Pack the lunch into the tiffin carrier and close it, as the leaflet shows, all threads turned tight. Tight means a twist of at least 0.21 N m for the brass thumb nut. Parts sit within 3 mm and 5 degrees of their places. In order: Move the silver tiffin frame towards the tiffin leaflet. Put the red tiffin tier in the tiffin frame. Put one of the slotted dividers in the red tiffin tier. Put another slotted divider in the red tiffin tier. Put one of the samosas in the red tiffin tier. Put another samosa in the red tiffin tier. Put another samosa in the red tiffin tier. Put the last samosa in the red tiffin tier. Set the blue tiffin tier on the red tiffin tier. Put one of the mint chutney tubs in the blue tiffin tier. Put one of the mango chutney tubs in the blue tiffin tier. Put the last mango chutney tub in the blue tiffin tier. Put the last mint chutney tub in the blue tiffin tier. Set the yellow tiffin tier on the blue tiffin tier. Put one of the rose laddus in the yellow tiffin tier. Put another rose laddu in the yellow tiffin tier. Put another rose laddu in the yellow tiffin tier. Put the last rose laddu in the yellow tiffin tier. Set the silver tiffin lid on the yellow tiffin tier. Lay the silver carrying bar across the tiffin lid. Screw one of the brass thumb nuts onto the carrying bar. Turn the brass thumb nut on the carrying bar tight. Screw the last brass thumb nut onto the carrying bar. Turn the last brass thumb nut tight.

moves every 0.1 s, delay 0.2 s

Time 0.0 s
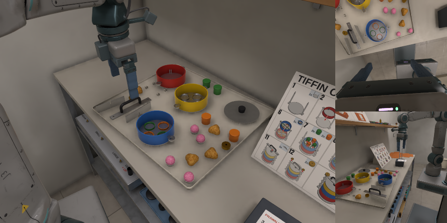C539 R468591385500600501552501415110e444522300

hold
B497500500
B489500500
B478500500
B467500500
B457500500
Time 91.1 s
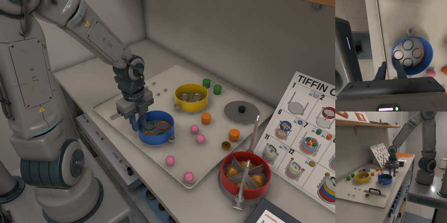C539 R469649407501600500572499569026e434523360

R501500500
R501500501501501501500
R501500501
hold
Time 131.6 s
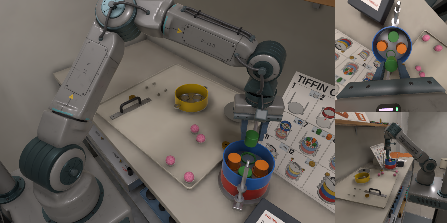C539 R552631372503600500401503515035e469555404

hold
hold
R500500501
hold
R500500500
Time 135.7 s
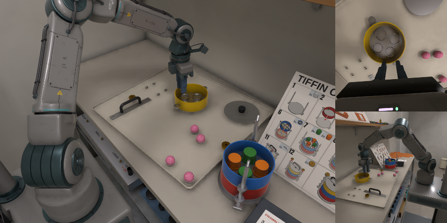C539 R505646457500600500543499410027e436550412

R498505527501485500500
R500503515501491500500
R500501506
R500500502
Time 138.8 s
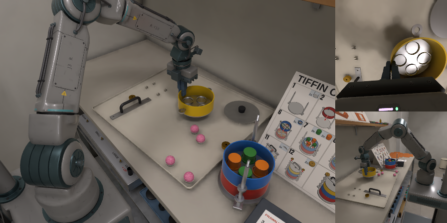C539 R506649451500600501576500436003e441548409

R507470445499493500500
R507471445499493500500
R507471444499493500500
R507471445499494500500
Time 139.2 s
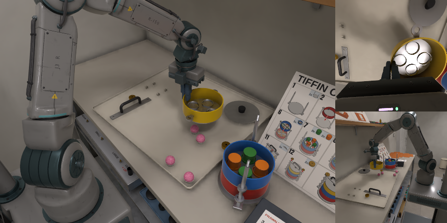C539 R510637428500600501583501444003e441535392

R507471445499494499500e495484458
R507471445499493499500
R508472445500493500500
R513473445500494500500
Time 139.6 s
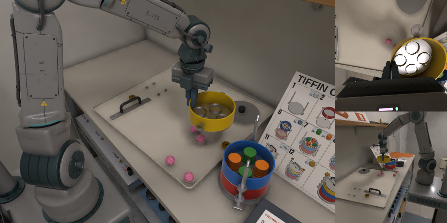C539 R513624404500600501588500453003e440527373

R520476448499494500500
R532482457
R541491468499498499500
R537505480
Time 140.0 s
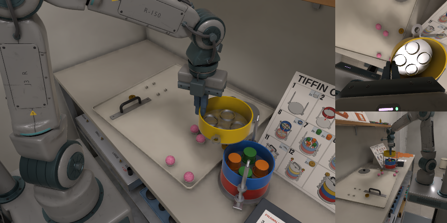C539 R519613380500600501592500462003e439523357

R524514489
R511514496e513507516
R503510499
R500505500
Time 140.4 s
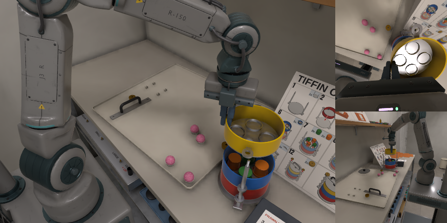C539 R533614370500600500593500463003e449527369

hold
hold
R500506501
R500512501
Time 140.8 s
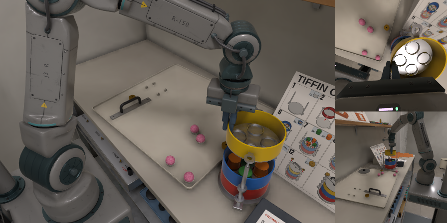C539 R534617370501600500593499463003e451528371

R501515501
R500515500
R500512500
R500507500
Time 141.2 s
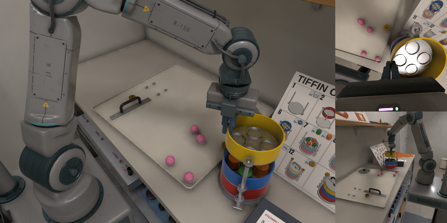C539 R534621370501600500593499464003e452529373

R500503500
hold
hold
hold
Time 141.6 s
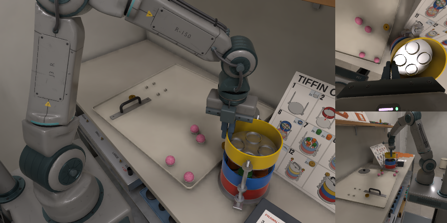C539 R534625370501600500593499463003e453530374

R500506500
R500514500
R500518500
R500517500
R500513500
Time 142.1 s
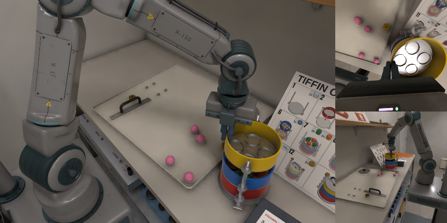C539 R534628370501600500593499463003e455531375

R500509500
R500504500
R500501500
R500500500500500500500
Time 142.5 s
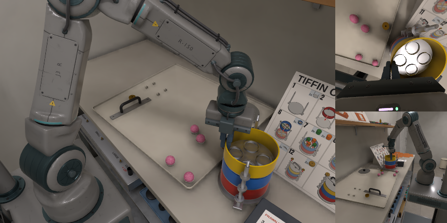C539 R534634370501600500593499463003e457532377

hold
R500500500500500500512
hold
hold
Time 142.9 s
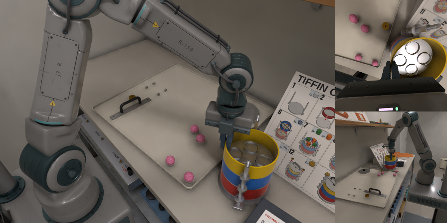C539 R534635370501600500593499463006e457532377

hold
R500499500
R500494499
R500485499e493497498
R500472500
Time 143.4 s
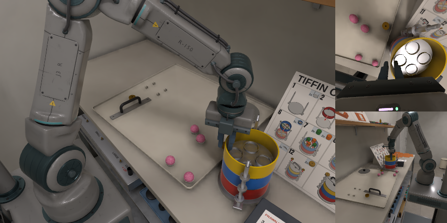C539 R534634370501600500593499463015e457532377

R499464504
R495473515
R490492529500499500526
R487516538500498500500
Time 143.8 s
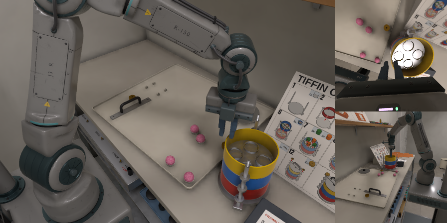C539 R534622372501600500593499463015e453530374

R487535538
R488543537500499501500e505512528
R488544537500498501500e505514530
R487542536e505514528
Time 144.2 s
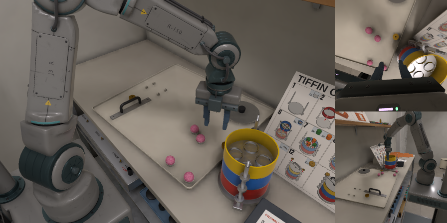C539 R528631387501600500594499465041e450530377

R488539532501499500500e505514525
R491531526501499500500
R493523519500499500500
R495514512
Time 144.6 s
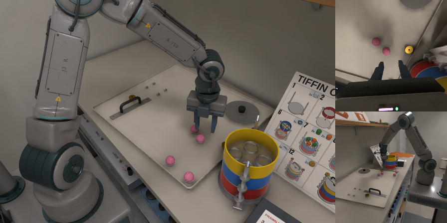C539 R523649402500600500594500467041e453537390

R497508507
R499503503
hold
hold
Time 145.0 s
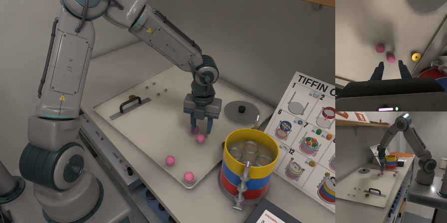C539 R521654407500600500595500468041e454540394

R500507500
R500515500500499499500
R500521499
R500523499
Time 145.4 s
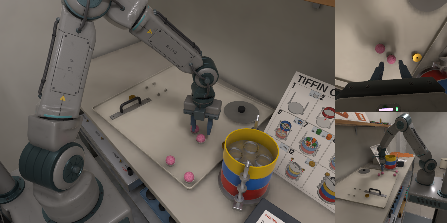C539 R521656407500600500595500468041e454540395

R500519499
R500512500
hold
R500501500
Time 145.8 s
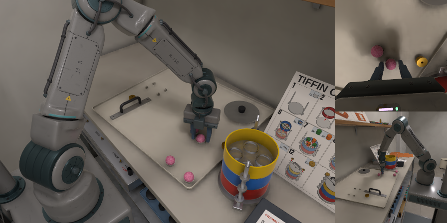C539 R521665406501600500595499468041e458544398

R500500500501500500497
R500500500500500500496
R500499500500500500500
R500500500500500500497
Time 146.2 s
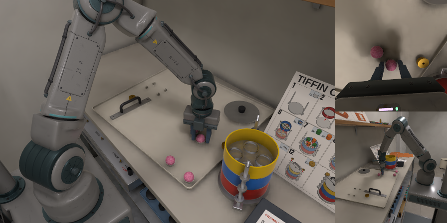C539 R521666406501600501595500468037e459544398

hold
R500500500500500500497
hold
hold
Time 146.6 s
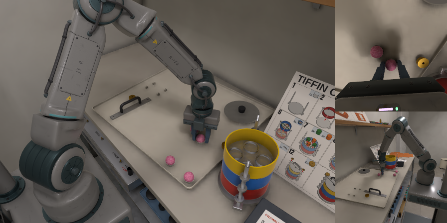C539 R521666406501600501595499468032e459544398

hold
R500500500500500500497
R500500500500500500496
R500500499500500500509
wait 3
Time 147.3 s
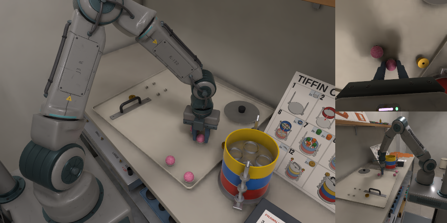C539 R521666406501600501595499468031e459544398

hold
R501494497
R502486492e495494495
R503474483e491487487
R504464477e488482478
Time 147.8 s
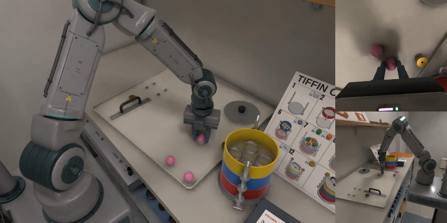C539 R521664405501600501595499468031e459544397

R504457470e486479472
R505453466e486479469
R506452464e486480467
R506453463e487483467
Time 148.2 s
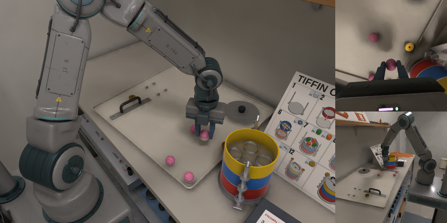C539 R523648394501600501595499468031e454536389

R507456460
R508461456
R514467453
R521474453
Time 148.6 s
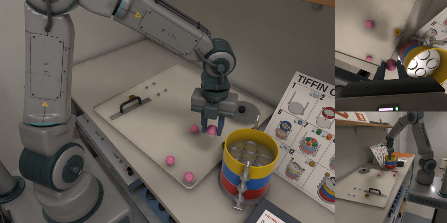C539 R526628378501600501595499469031e448529374

R534484460
R542495470
R536507482e537518517
R522515490
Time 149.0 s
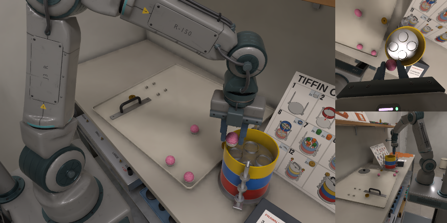C539 R538618359501600501595500468031e453528369

R509515496
R503510499
R500505501
hold
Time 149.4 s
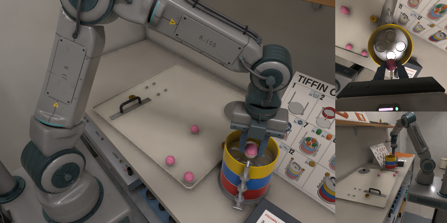C539 R546624355501600501595499469031e465534374

hold
hold
R500506500
R500513500
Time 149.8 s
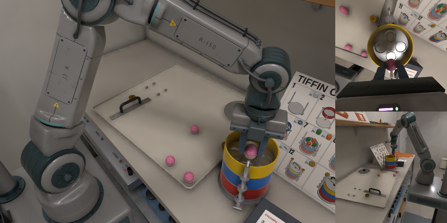C539 R546624356501600501595499469031e465534374

R500519500
R500521500500501501500
R499519500
R500515499
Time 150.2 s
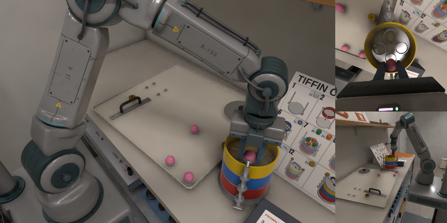C539 R546631356501600501595499468031e467536375

R500510500
R500507500
R500504500
hold
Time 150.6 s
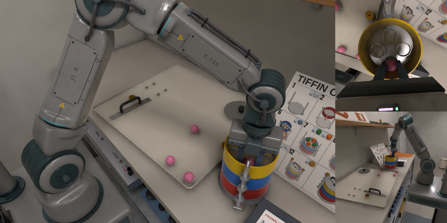C539 R546637355500600501595500468031e470538376

hold
R500500500500500500510
R500500500500500500507
hold
hold
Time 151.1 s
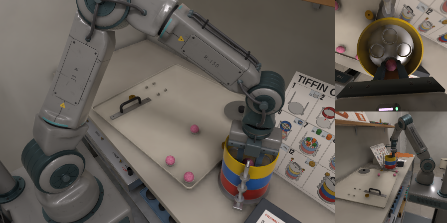C539 R546637355500600501595500468039e471538376

R500499500
R500493500
R499485500e493496500
R496473502e485492498
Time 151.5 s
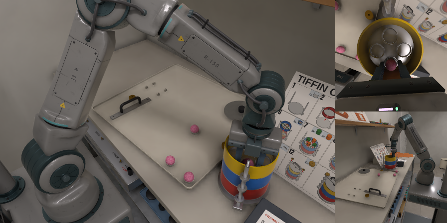C539 R546637355500600501595500468038e471538376

R490465505e477487493
R473471511e464481488
R456484517500500500503e453477482
R448496522
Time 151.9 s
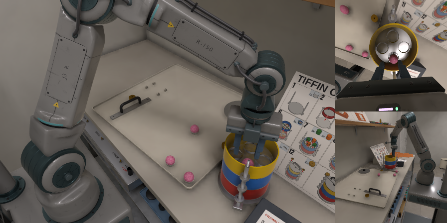C539 R543625357501600501595500468038e464534374

R447505523
R451516523
R454525523
R460534524
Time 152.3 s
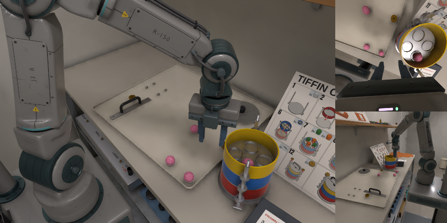C539 R521624366501600501595499468041e444525363

R466539523
R470542522
R473540520
R479533515
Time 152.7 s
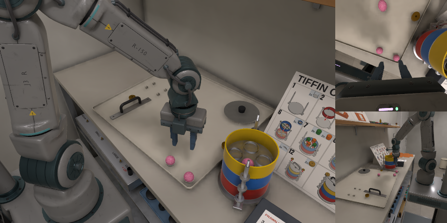C539 R504640376500600500595500468041e439523357

R485524511
R491515507
R495508504
R498503502e499502506
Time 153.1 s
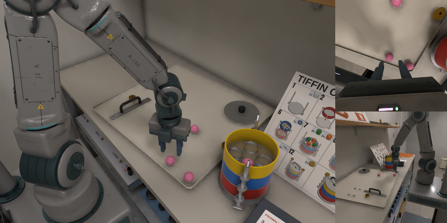C539 R495653382500600500595500467041e441526368

hold
hold
hold
R500507500
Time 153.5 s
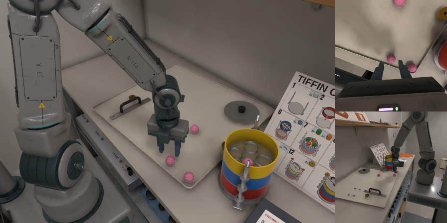C539 R495654383500600501595500467041e441526371

R500515500
R500521500
R500523500
R500518500500499500500
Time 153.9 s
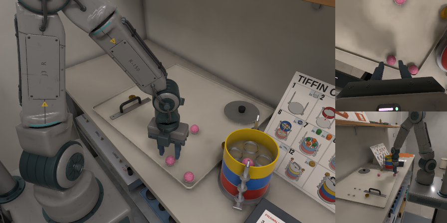C539 R495659383500600500595500467041e443528374

R500511499
R500505499
hold
hold
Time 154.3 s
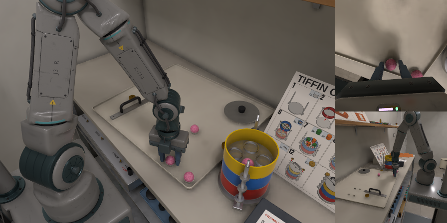C539 R495665382500600500595500468041e449531379

R500499500500500499497
hold
hold
R500500500500500501497
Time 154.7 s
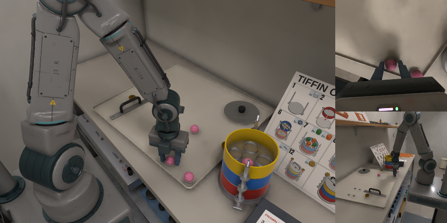C539 R495665383501600500595499468038e449531379

hold
R500500500500500500497
hold
R500500500500500500497
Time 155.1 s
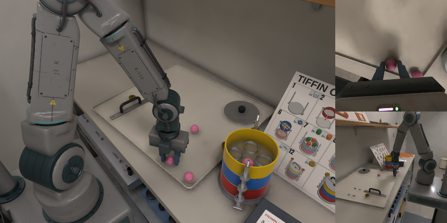C539 R495665383500600500595500468033e449531379

hold
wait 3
R504494499
R508486499
R515475499
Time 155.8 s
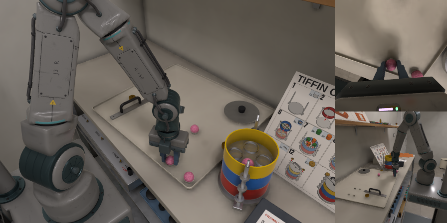C539 R495665383500600500595500468031e449531379

R522465499
R528457498
R532452497e490493484
R534451496
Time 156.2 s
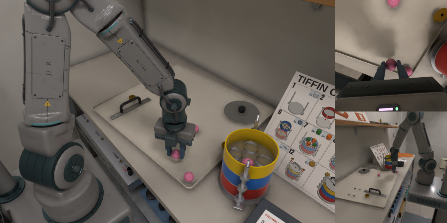C539 R501655382500600501595500468031e445528374

R536453497
R540456496
R544460496
R549467494
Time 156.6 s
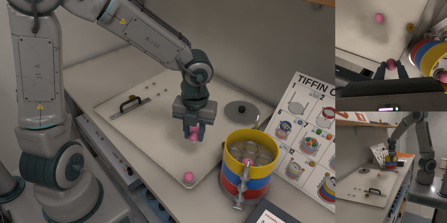C539 R515634381500600501595500468031e443526368

R553476491
R554486486
R550496483e542522518
R537507486
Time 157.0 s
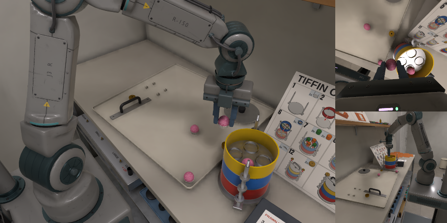C539 R536619378500600500595500469031e453530375

R522516492
R509515497
R502510499
hold
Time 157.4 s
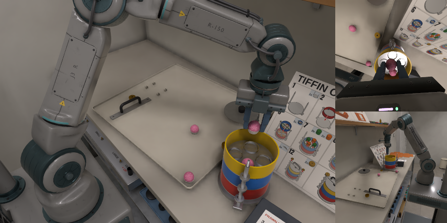C539 R552622373500600501595501469031e468538381

R500501500
R500500500
hold
R500501500
R500506500
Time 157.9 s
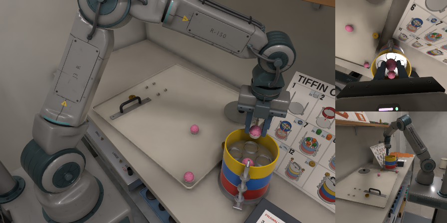C539 R553624373500600501595500469031e469539381

R500513500499501499500
R500519500
R500522501
R500519500
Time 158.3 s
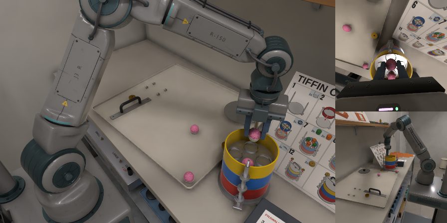C539 R553628373501600500595499468031e470540382

R500515500
R499511500
R500508500
hold
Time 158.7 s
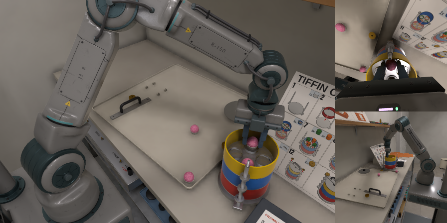C539 R553636373501600500595499468031e472542383

R500501500
hold
hold
R500501500500500500507
hold
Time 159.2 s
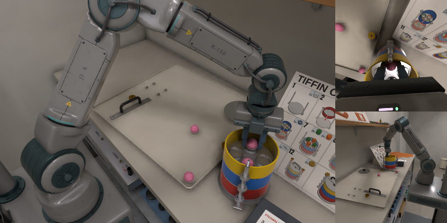C539 R553637373501600500595499468031e473542383

hold
hold
R500495500
R500488500
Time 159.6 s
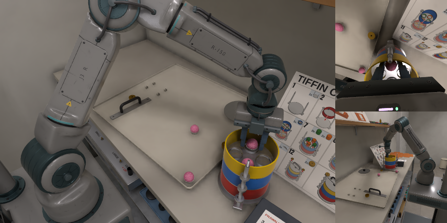C539 R553638373501600500595499468038e473542383

R498476502500502500500e491494499
R495463506500506500500e485491499
R488461516500515500500e478489501
R478471528500528500500e471490507
